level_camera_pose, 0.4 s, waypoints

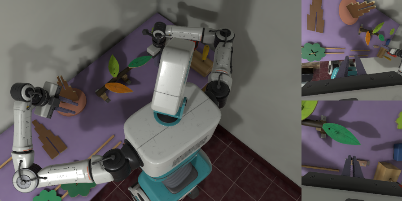R 60 1331 986, 0 100 0, 68 0 73, 8. L -306 1110 589, 46 86 22, 30 -39 87, 24. Base. Camera 1422, 1 87 49, 100 -2 0
R515833497500600500568500573008 L424778397546586522530461587024 B500500500

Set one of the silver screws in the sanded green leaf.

R488826498500600500568500573000
